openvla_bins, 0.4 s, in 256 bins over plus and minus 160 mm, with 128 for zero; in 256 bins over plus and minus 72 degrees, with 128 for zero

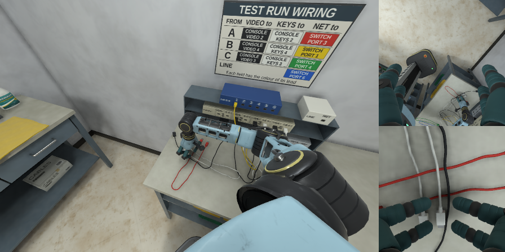R 2 145 732, 3 73 68, -68 52 -52, 24, tips 19 -20 109, 19 20 109, -19 20 109, -19 -20 109. L -494 -19 121, 0 71 71, -22 -69 69, 112, tips 19 66 131, 19 -66 131, -19 -66 131, -19 66 131. Base. Head -38 45. Camera 647, 0 -71 -71

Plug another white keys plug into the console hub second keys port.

140 142 137 126 129 125 20 128 131 126 128 123 125 128 123 125 128 133 125 128 128 128 128 128 128 255 128 128 128 128 128 128 128 128 128 128 128 128 128 128 128 128 128
